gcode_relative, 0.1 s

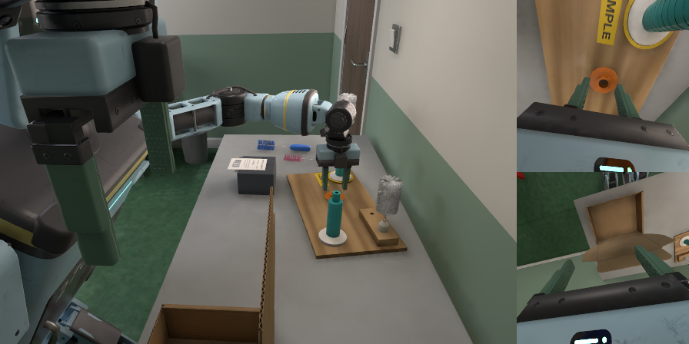R 353 -249 433, 0 0 -100, 0 100 0, 110. L 598 438 51, 0 0 -100, 99 13 0, 46. Base. Camera 470 -476 576, -9 88 -47, 100 9 -2

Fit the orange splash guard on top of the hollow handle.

T2 G91 G1 X0.1 Y-0.2 Z-7.1
